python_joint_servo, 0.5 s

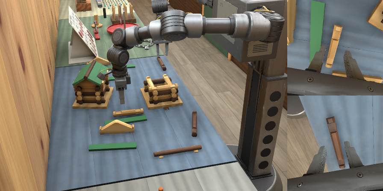R joints 107 58 -124 137 -70 -8 -103, 355 -357 86, 0 0 -100, 100 -2 0, 40. L joints 98 -3 -130 49 -63 32 -36, 662 115 89, 0 0 -100, -5 -100 0, 40. Torso joints 740. Base. Camera 789 1429 838, -15 -86 -49, -98 19 -4
right.servo_j([1.863, 1.008, -2.159, 2.392, -1.221, -0.141, -1.803])
right.gripper.move(0.040)
left.servo_j([1.711, -0.047, -2.270, 0.856, -1.096, 0.555, -0.632])
left.gripper.move(0.040)
torso.move(0.740)
base.move(0.000, 0.000, 0.000)

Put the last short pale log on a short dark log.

right.servo_j([1.865, 1.009, -2.158, 2.393, -1.222, -0.138, -1.804])
left.servo_j([1.681, -0.054, -2.249, 0.807, -1.119, 0.533, -0.672])
torso.move(0.739)
